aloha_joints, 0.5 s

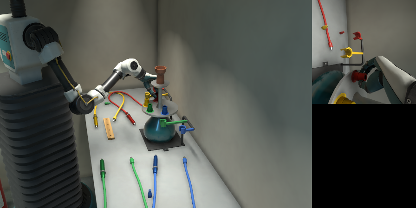R joints 8 24 109 1 -74 -15, 483 -419 224, 10 -53 -84, 98 18 0, 18, tips 14 30 124, 24 63 125, 6 62 125, -10 41 64, -21 39 58. Torso joints 432. Base. Camera -596 -1495 922, 63 63 -44, 71 -70 1
[0.141, 0.419, 1.904, 0.020, -1.298, -0.269, 0.19, 0.014, 0.030, 0.124, 0.024, 0.063, 0.125, 0.006, 0.062, 0.125, -0.010, 0.041, 0.064, -0.021, 0.039, 0.058, 0.432, 0.000, 0.000, 0.000]

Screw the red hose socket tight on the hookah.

[0.509, 0.133, 1.367, -0.696, -1.652, 0.401, 0.03, 0.018, 0.051, 0.117, 0.022, 0.052, 0.122, 0.005, 0.053, 0.121, -0.010, 0.040, 0.059, -0.021, 0.040, 0.054, 0.432, 0.000, 0.000, 0.000]
